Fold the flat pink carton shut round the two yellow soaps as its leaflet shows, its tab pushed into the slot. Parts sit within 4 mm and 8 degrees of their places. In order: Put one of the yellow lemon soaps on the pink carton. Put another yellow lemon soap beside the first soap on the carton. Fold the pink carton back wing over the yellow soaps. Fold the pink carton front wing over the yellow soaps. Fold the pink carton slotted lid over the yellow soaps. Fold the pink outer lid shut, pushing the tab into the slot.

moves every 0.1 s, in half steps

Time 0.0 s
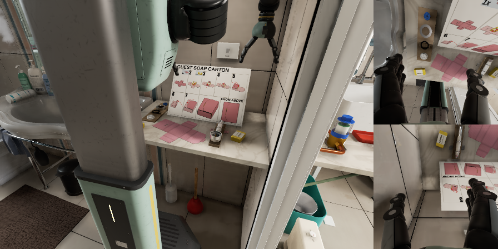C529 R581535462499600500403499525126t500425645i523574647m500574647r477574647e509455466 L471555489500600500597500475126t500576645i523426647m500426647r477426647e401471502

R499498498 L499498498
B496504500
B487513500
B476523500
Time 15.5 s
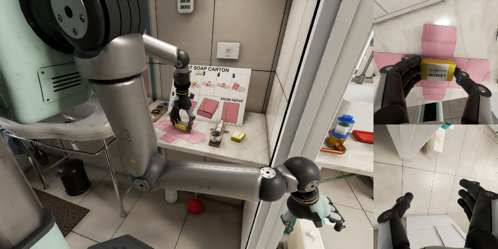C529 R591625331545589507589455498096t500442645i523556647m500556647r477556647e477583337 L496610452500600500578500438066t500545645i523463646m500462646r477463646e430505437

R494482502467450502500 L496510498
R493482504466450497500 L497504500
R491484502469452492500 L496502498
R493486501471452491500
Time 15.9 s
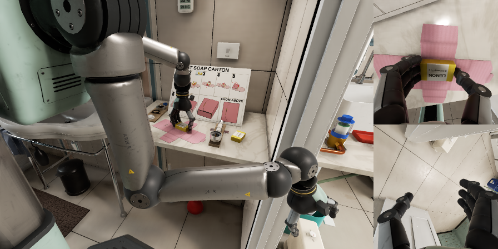C529 R590622332545589501581459541096t500442645i523556647m500556647r477556647e476582325 L496611452500600500578500438066t500545645i523464646m500462646r477463646e430507436

R491484502473450487500
R491486502474452482500
R493486501477454480500
R492488499480458480500
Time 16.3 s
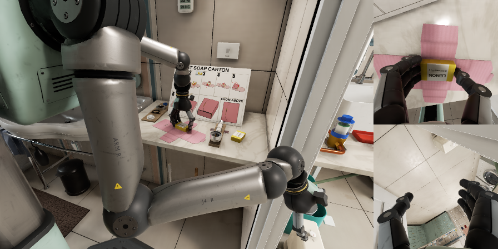C529 R589619332555584501556463574096t500442645i523556647m500556647r477556646e473579307 L496611452500600500578500438066t500546645i523464646m500463646r477463646e430507436

R493490501487468485500
R494492500492478488500
hold
R497498500500496497500
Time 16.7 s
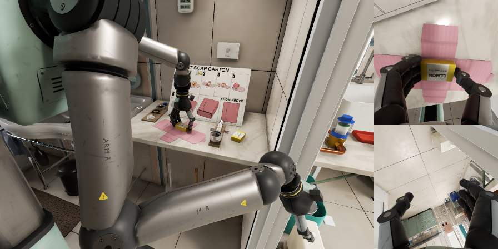C529 R589618332562579505539465585096t500442645i523556647m500556647r477556646e470575297 L496611452500600500578500438066t500546645i523464646m500463646r477463646e430507436

hold
R497498500500500500500
hold
L497498500
hold
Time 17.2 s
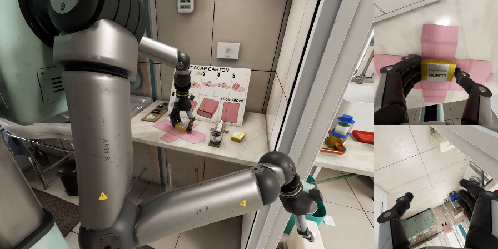C529 R589618333562579505538465585096t500442645i523556647m500556647r477556646e470575297 L496611452500600500578500438066t500546645i523464646m500463646r477463646e430507436

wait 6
Li500505500m500506500
Lt500495500i500502500m500503500r500503500
Lt500501500i500501500m500500499r500500501
Li500499500m500499500r500499500
hold
Lt500501500i500499500m500499500r500499499
Li500498500m500498500r500498500
Lt500505500i500493500m500494500r500494500
Lt500506500i500490500m500492500r500491500
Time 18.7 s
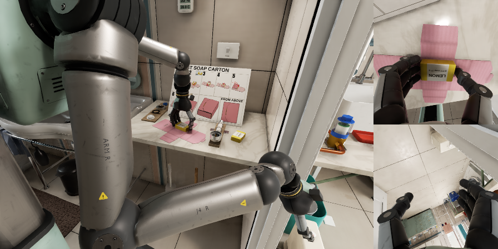C529 R589618333562579505538465585096t500442645i523556647m500556647r477556646e470575297 L496612452500600500578500438074t500550645i523459647m500458646r477458646e430507436

Lt500504500m500493500
Lt500501500
Lt500499500r500498500
Lt500498500
R491496502499498498500 L496492498t500498500
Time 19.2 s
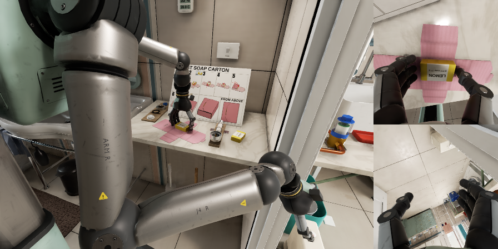C529 R589618333562579505538465585096t500442645i523556647m500556647r477556646e470575297 L496612452500600500578500438082t500552645i523452647m500453646r477452646e430507436

R482496507496496495500 L495482497t500498500
R465494517493492492500 L495472497
R446490526491488487500 L493466498501500502500i500501500m500501500r500501500
R432486535490484485500 L483468502504500505500t500498500m500502500r500502500
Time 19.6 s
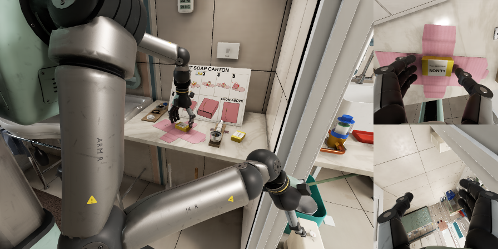C529 R582616337566575505531467589096t500442645i523556647m500556647r477556646e464571290 L496607452500600500578500438080t500550645i523452647m500453646r477452646e429504438

R429486537490484485500 L467478507507500508500t500499500m500501500r500501500
R429484540491484487500e473474465 L451486516508500509500t500497500i500502500m500502500r500502500
R433480539494486490500 L437490522508500509500t500497500m500502500r500502500
R439474542501486492500 L434490525508500509500t500499500
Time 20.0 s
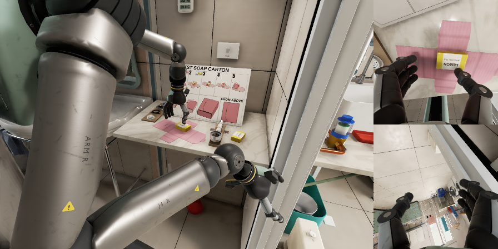C529 R568613345572569509517470594096t500442645i523556647m500556647r477556646e458565281 L487603455494600506578509438076t500548645i523454647m500454646r477454646e425499444

R444468543506486495500 L436492523508500512500t500496500i500504500m500503500r500503500
R451462542513486502500 L439496521508500512500i500505500m500504500r500504500
R458456544519486507500 L444500521508500509500t500496500m500504500r500504500
R465450546526486512500 L452506520508500509500t500496500i500504500m500504500r500505500
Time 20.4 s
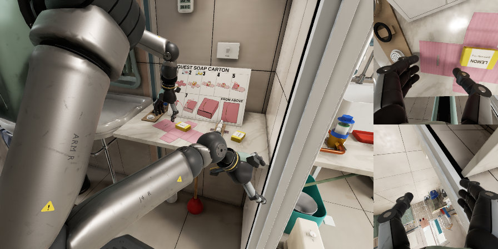C529 R557605355570568522508463592096t500442645i523556647m500556647r477556646e453561278 L474603461486598511577518439070t500545645i523458647m500458646r477458646e419496449

R471448546530486516500e553462452 L460512518508500509500t500499500i500501500m500501500r500501500
R478448545530488522500e585464451 L469514513507498508500t500495500i500503500m500503500r500503500
R484450546529488525500e596476470 L482514507504498505500t500498500
R488452544529488528500e608476481 L490514503503500503500t500499500i500501500m500501500r500501500
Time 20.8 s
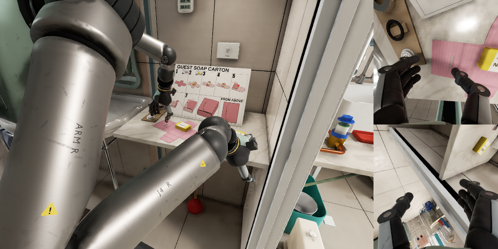C529 R552594366557570543506444583096t500442645i523556647m500556647r477556646e466555270 L468605464481597516576525440063t500542645i523461647m500461646r477461646e419497450

R492454549527490535500e634464485 Lt500495500i500503500m500503500r500503500
R496454556524492540500 Lt500499500i500501500m500501500r500501500
R501460560520496541500 Lt500498500i500501500m500501500
R504470557513498536500 Lt500494499i500504500m500504500r500504500
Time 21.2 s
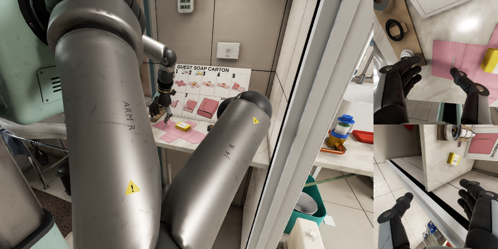C529 R550586378535573559518433572096t500442645i523556647m500556647r477556646e494548269 L467607464480597516576526440060t500540645i523462647m500462646r477462646e419498450

R503478547505500527500 Lt500498500i500501500m500501500r500501500
R502486530502502517500 L496498498500500500500t500500501
R500492513 Lt500502500
R497496503500500503500 Lt500501500
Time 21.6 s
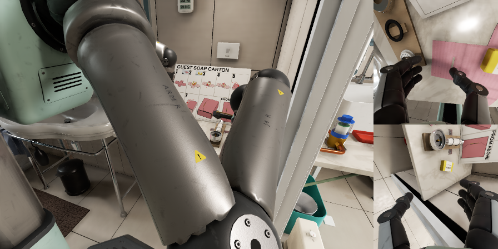C529 R551583386525576560528435570096t500442645i523556647m500556647r477556646e508544274 L467607464480597516576526440057t500538645i523464647m500463646r477463646e419498450

hold
hold
hold
hold
R497498500 L497500500
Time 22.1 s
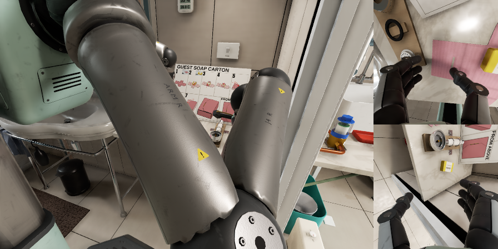C529 R551583386524576560528435571096t500442645i523556647m500556647r477556646e509544274 L467607464480597516576526440058t500538645i523463647m500463646r477463646e419498450

hold
R497498500
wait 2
R498498507500500503500 L497500500
R500500518497502505500 L497502503
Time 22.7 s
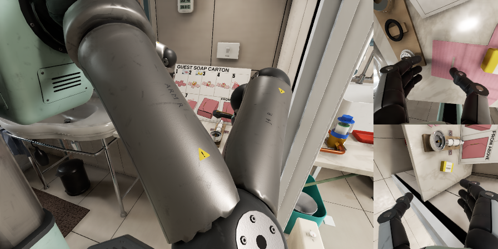C529 R551583387524576560528435571096t500442645i523556647m500556647r477556646e510544275 L467607464480597516576526440058t500538645i523463647m500463646r477463646e419498449

R503504537493504511500
R506506550490506516500 L500502503
R507508557486508517500e608440571 L500504503
R507508557486508517500e606424580 L498504501
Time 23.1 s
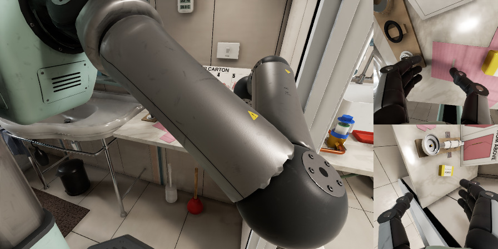C529 R552585397518583554538444574096t500442645i523556647m500556647r477556646e529536286 L467608465480597516576526440058t500538645i523463647m500463646r477463646e419499449

R505508546486506515500e583432569
R504506536488506510500 L496500498
R503504529491506508500
R507506526491506508500 L496500498
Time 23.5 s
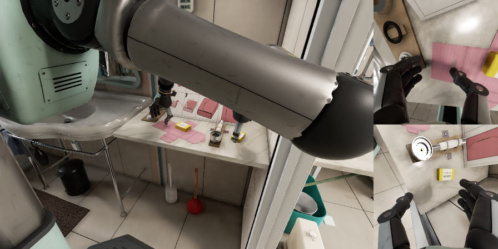C529 R554587406513589545546455576096t500442645i523556647m500556647r477556646e543523300 L467608465480597516576526440058t500538645i523463647m500463646r477463646e419499449

R505510527488504508500 L497502500
R506510532487504506500
R505510533487506506500 L497502500
R503512534487506506500e504538581
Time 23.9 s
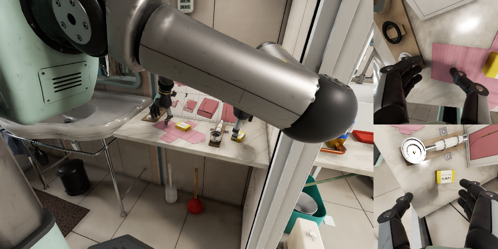C529 R556590412509593536552465578096t500442645i523556647m500556647r477556646e546529314 L468609465480597516576526440058t500538645i523463647m500463646r477463646e420500449

R502514536484504506500e512508585 L496500498
R504514536481504506500e519480587 L496500498
R507514536480506504500e520462588 L496502498
R510516536480506504500e517454591 L497502500
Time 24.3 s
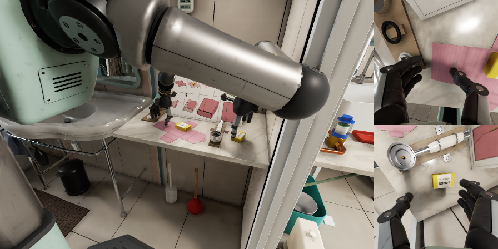C529 R557594420506597523556478580096t500442645i523556647m500556647r477556646e549526332 L467610465480597516576526440058t500538645i523463647m500463646r477463646e419500449

R510518536479506503500e510456597 L497502500
R510518536479506503500e501460599 L496502498
R508514530481504503500e495468589 L496504498
R507508520487504500500e492478565 L496504498
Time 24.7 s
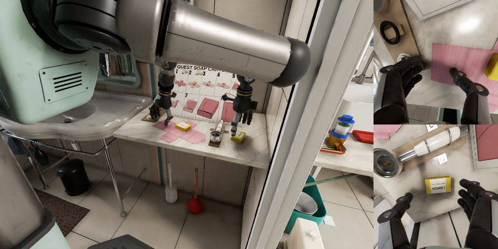C529 R560599427503600507560493580096t500442645i523556647m500556647r477556646e550517351 L467610465480597516576526440057t500538645i523463647m500463646r477463646e420501449

Re495492534
R498498501499500498500
Lt500502500
hold
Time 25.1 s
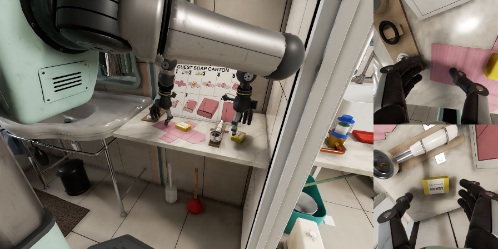C529 R561599428503600504560494579096t500442645i523556647m500556647r477556646e550516355 L467611465481597516576525440057t500537644i523463647m500463646r477463646e419501449

R496500501m500499500r500499500 L494502500t500502501
R496504501t500504500i500498500m500498500r500498500 L490502501
R498512501t500502500e499494511 L484502500t500502501
R500522503i500499500e499490514 L482504497t500502501
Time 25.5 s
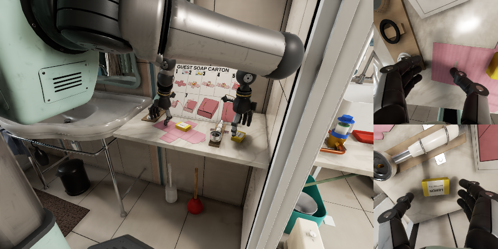C529 R561602429503600504560495580093t500444645i523555646m500554646r477554646e550515355 L466611465481597516576525440058t500539645i523463647m500463646r477463646e418500450

R501528504t500505500i500497500m500497500r500497500e497494518 L484502493t500501500
R500534503t500502500i500496500m500497500r500497500e496500517 L481502487501496502500
R498532501t500503500i500495500m500495500r500495500e496500514 L480502480500492503500t500499500
R497522500t500503500m500497500 L478500471500486503500
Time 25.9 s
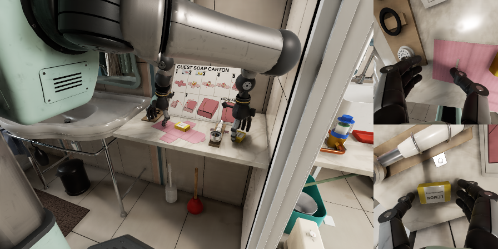C529 R561609430503600504560495580086t500447645i523551646m500550646r477550646e549515358 L463611463480597515578525443058t500539645i523463647m500463646r477463646e417500452

R496512498t500505500i500496500m500496500r500496500 L477500464501482502500
R496506495500498500500t500508500i500493500m500494500r500494500 L476500463501480502500
R497500500t500510500i500491500m500491500r500491500 L477500461498478501500t500501500e503500500
Rt500509500i500489500m500489500r500489500 L480500464498480501500e503494497
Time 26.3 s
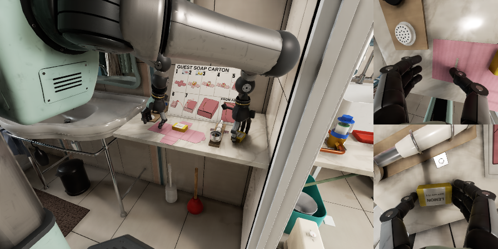C529 R561611430503600504560495580071t500455645i523543646m500543646r477543646e549515358 L459611455477597512586525456057t500538645i523463647m500463646r477463646e415500453

Rt500507500i500495500m500495500r500495500 L481500466500482500500e503498500
Rt500494500i500495500m500500501r500500501 L484500469500484500500
Rt500498500i500499500m500499500r500499500 L487500472501486502500t500502500
Rt500503500i500497500m500496500r500496500 L490500482500492503500
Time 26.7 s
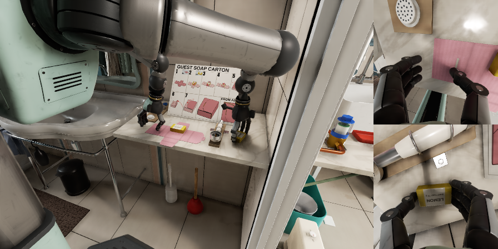C529 R561610430503600504560495580070t500453645i523539647m500541647r477540647e549515358 L457611449476597510591526466057t500538645i523463647m500463646r477463646e414500453

Rt500510499i500494499m500493499r500493499 L493500492498498501500
Rt500511499m500493499r500493499 L496500498
Rt500511499i500493499m500493499r500493499 L496500498500500500500
Rt500511499m500492500r500492500 Lt500502501
Ri500494500
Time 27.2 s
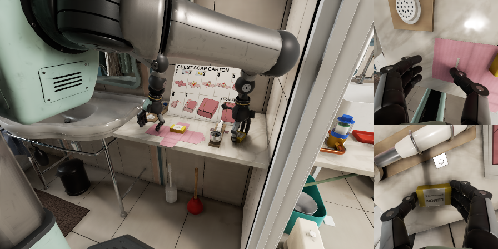C529 R561611430503600504560495580066t500455645i523537646m500538647r477538647e549515358 L456611449476597509591525467058t500538645i523463647m500463646r477463646e414500454

hold
Rm500493499r500493499
R497488497 L490502501
R497474497 L480502504e495494504
R496452501 L470502508e494488508
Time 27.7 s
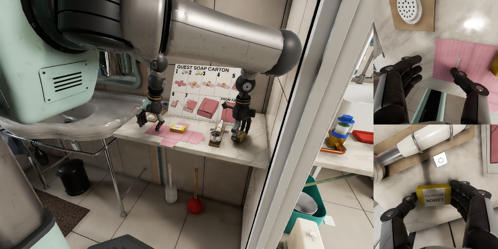C529 R561608430503600504560495580066t500455645i523536647m500538647r477538647e549514357 L455611449477597509591525467060t500541645i523463647m500463646r477463646e413499455

R493434501500498500500e507460502 L465502509e491484508
R487434500500484500500e508446503 L464502510t500498500e488490508
R482452500500464500500e505448503 L465502509e488496510
R463470497498450501500e503466503 L467502510t500497499
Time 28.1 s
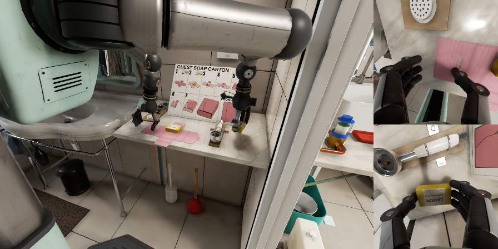C529 R559596430503600505548494587066t500455645i523536647m500538647r477538647e551504356 L449611450477597509591525467061t500542645i523463647m500463646r477463646e409496457

R442476497498446501500e501476504 L467502510t500499499
R420480495500448500500e501482504 L475500508t500498500i500501500m500501500r500501500
R405482497500448500500e498476507 L485496505t500495500i500503500m500503500r500503500
R397486496500446500500e497478521 L493488501t500491500i500505500m500505500r500505500
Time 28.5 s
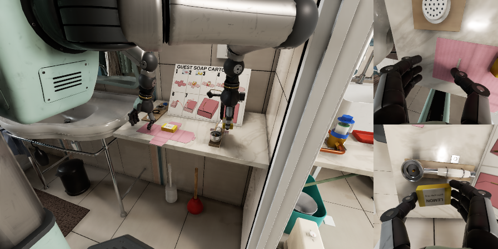C529 R543592429501600506511494599066t500455645i523536647m500538647r477538647e552499356 L445611452476597509591525467058t500540645i523464647m500464646r477464646e406495459

R397490499500446500500e493486529 L497480500t500489498i500506499m500506499r500506499
R402496502498448501500 L500476500501484502500i500506499m500506499r500506499
R410502506498446501500 L500476500502460506500t500491498i500507499m500507499r500507499e513490491
R417506508498446501500 L498478501501432510500t500501501i500500501m500500501r500500501e513496494
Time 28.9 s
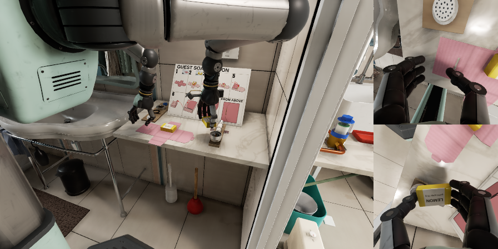C529 R522592430499600505470495595066t500455645i523536647m500538647r477538647e550497362 L445606452473596506594527480041t500529643i523471646m500471646r477471645e406493459

R421508510500448500500 L500478503499406511500t500500502i500500501m500499501r500499501e509496495
R420512511500448500500 L498480504496390514500t500497500i500501500m500501500r500501500e500502503
R418516509500448500500 L495480507495388515500t500500501i500501500m500501500r500500501e486510512
R420516511500448500500 L491482511492388512500t500497500i500503500m500503500r500503500e460514524
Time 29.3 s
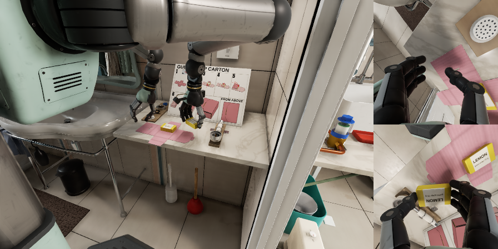C529 R506595432497600504436495577066t500455645i523536647m500538647r477538647e546499372 L445602453469593481580536548039t500528644i523472646m500472646r477471646e405493460

R420518511498446501500 L490482513489386509500t500501500i500499500m500499500r500499500e434516533
R418520512498446501500 L487482516488386508500t500497500i500501500m500501500r500501500e409524541
R421524512501448502500 L483484517485390505500t500499500i500501500r500502500
R424526513501460502500 L482486518486390502500t500500501i500501500r500501500
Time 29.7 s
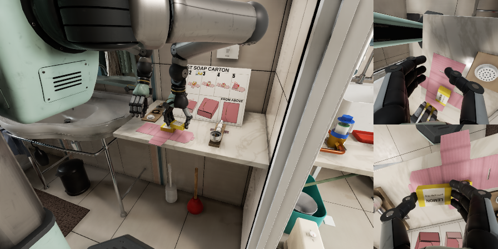C529 R489600435495600502411495545066t500455645i523536647m500538647r477538647e538501384 L443599455493589455515545588037t500527644i523473646m500472646r477472646e385498468

R430526513500480500500 L480488520486388499500t500498500i500502500m500501500r500502500
R441520511502494499500e460516545 L481486521486390496500t500499500
R457514508e469506535 L480488520486394493500t500496500i500504500m500504500r500505500
R477508504e485506516 L485490513489416493500t500496500i500505500
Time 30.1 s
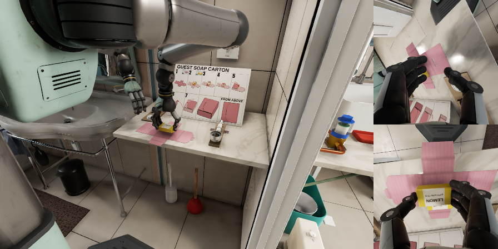C529 R476605438495600502407495537066t500455645i523536647m500538647r477537647e531504393 L440596460533584457449554567035t500526645i523475646m500474646r477475646e349509470

L491494508493442495500m500504500r500505500
L500494506497466497500i500503500m500504500
Lt500498500i500501500m500501500r500501500
Lt500494498i500503499m500502499r500502499
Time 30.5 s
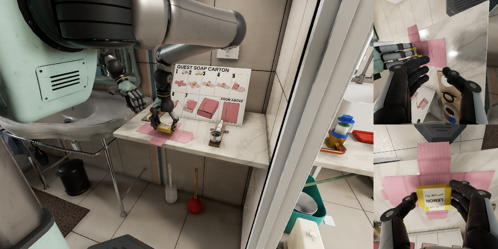C529 R475605438495600502407495537066t500455645i523536647m500538647r477538646e530505394 L439596462546582466434557548027t500523645i523479646m500478646r477479646e337513467

Lt500499500i500501500m500501500r500501500
Lt500498499i500501500r500501500
Lt500502501i500499501m500500501r500500501
L502498496m500501501
L503498495
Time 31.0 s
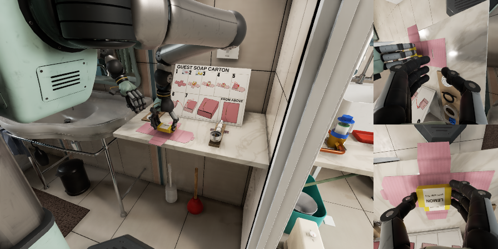C529 R475605438495600502407495537066t500455645i523536647m500538647r477538646e530505394 L439596462546582466434557549025t500521644i523479647m500479647r477480647e337513467

hold
hold
R503500497
R500496494
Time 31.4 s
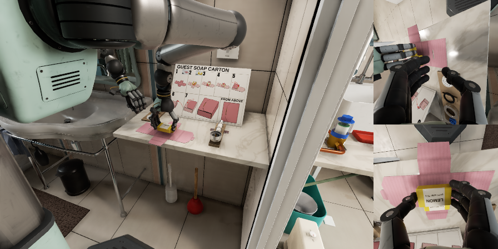C529 R475605438495600502407495537066t500455645i523536647m500538647r477538646e530505394 L439596461546582466434557549024t500522645i523479647m500480647r477480647e338513467

R498494491
R490494488
R484498485 L500498497
R488506489
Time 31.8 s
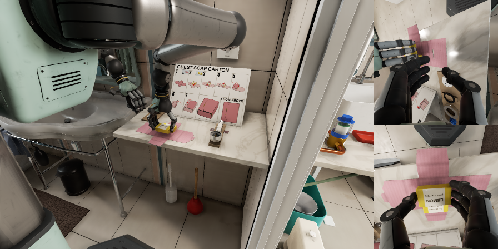C529 R473605436495600502407495537066t500455645i523536647m500538647r477538646e530505394 L439596461546582466434557549024t500522645i523479647m500480647r477480647e338513467

R495514494
R499520498
R502520499
R503516500
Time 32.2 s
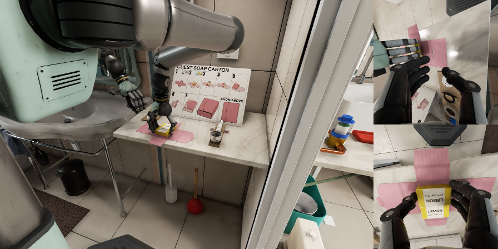C529 R473609436495600502407495537066t500455645i523536647m500538647r477538646e529507394 L440596462546582466434557549024t500522645i523479647m500480647r477480647e338513467

R500512500
hold
hold
hold
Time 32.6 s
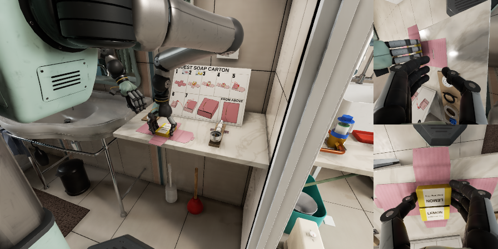C529 R473610436495600502407495537066t500455645i523536647m500538646r477538647e529508394 L439596461546582466434557549024t500522645i523479647m500480647r477480647e338513467

R500500497t500509500i500497500m500495500r500495500
Rt500503500i500499500m500498500r500498500
Rt500499500i500501500m500501500r500501500
hold
Rt500499500i500501500m500501500r500501500
Rt500499500i500501500m500501500r500501500
Rt500497500i500504500m500503500r500503500
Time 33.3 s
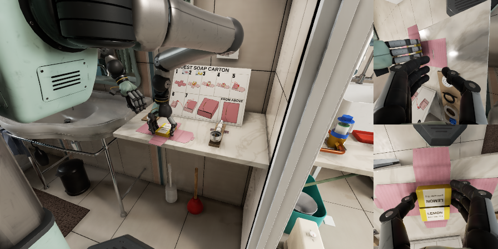C529 R473610436495600502407495537070t500453645i523537647m500540647r477539647e529508394 L439596462546582466434557549024t500522645i523479647m500480647r477480647e338513467

Rt500493500i500509500m500508500r500508500
Rt500494500i500510500m500508500r500508500
Rt500497500
Rt500501500
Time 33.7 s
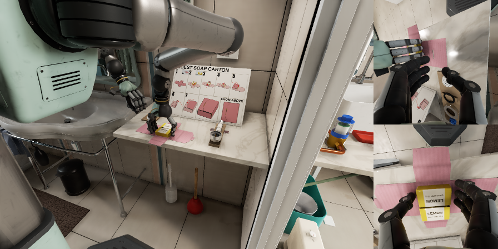C529 R473610436495600502407495537082t500448645i523547647m500548647r477547647e529508394 L439596462546582466434557549024t500522645i523479647m500480647r477480647e338513467

Rt500502500
Rt500503500
R500494497t500502500
R500490497t500502500 L502498499
R500484497 L510498497
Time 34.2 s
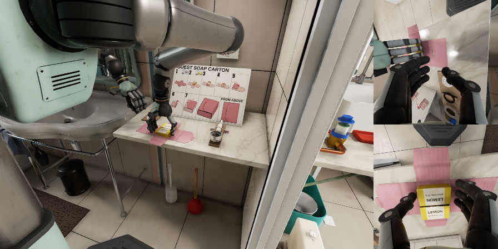C529 R473609436495600502407495537080t500450645i523547647m500548647r477547647e529508394 L440596462546582466434557549024t500522645i523479647m500480647r477480647e338513467

R502478496t500502500i500498500m500498500r500498500 L523498493
R503476492500490500500t500501500i500499500m500499500r500499500 L543500492
R505478488500478503500t500505500i500497500m500497500r500498500 L559502492502502499500
R504482480501458504500t500502500r500498500e514482488 L567502492503506497500
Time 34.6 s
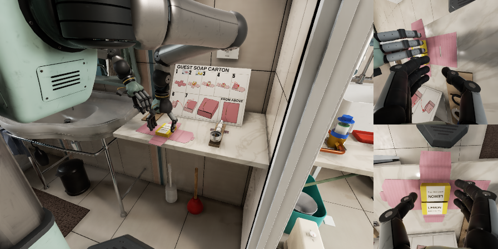C529 R473605434494600502404494526076t500453645i523546647m500546647r477546647e531505393 L450596460546582465435558550024t500522645i523479647m500480647r477480647e345514468

R503486473500440506500t500504500i500495500m500495500r500495500e512478490 L569504494503510497500e572502510
R501490473500430506500t500503500i500495500m500495500r500495500e509480492 L567504498503512497500e579498509
R499492477500430506500t500503500i500495500m500495500r500495500e505484496 L562506502503512497500e574498503
R496494483498432507500t500503500i500495500m500495500r500495500 L559510505505512496500
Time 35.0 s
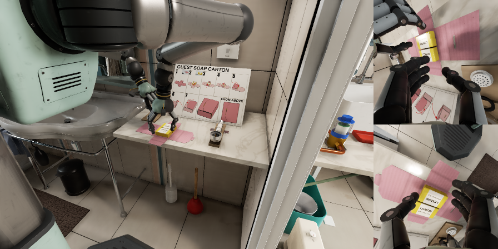C529 R473603429490599498404490475068t500455645i523541647m500541647r477541647e533501391 L464598461544582463441558556024t500522645i523479647m500480647r477480647e361515470

R491494487497432505500t500505500i500495500m500495500r500495500 L555512506505512496500
R491496489497430505500i500495500m500495500r500495500 L552512508503512497500
R493496492497430505500t500506500i500495500m500495500r500495500 L549512511503510497500
R499498496495434504500i500495500m500495500r500495500 L547516512505510496500
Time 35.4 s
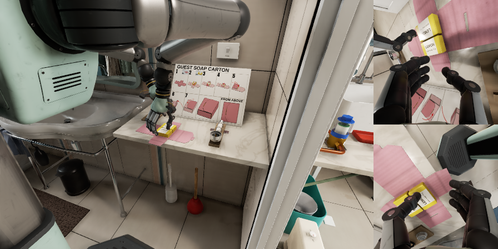C529 R472602428489599490429485431057t500460645i523535647m500535647r477535647e531498393 L476601463543582461447558563024t500522645i523479647m500480647r477480647e376515468

R502500499497440503500t500505500i500495500m500495500r500495500e478484524 L546518513505512496500
R503502500497456503500t500505500i500495500m500495500r500495500 L540522516505512496500
R503504500498472501500t500505500m500496500r500496500 L534526518503510497500
R503504500499486498500t500505500 L524524516503508497500
